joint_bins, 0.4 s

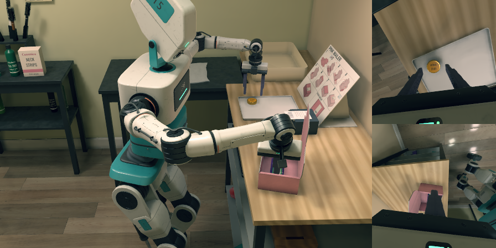R joints 106 47 -99 75 -58 84 -64, 540 -222 200, -1 42 -91, -100 -3 0, 0. L joints 115 93 -117 88 -91 88 -93, 353 594 66, 0 0 -100, 100 3 0, 76. Torso joints 339. Base. Camera 563 -1318 1031, -25 82 -52, 96 28 -3

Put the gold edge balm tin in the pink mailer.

128 128 128 128 128 128 128 0 113 127 119 130 129 104 131 151 128 128 128 128
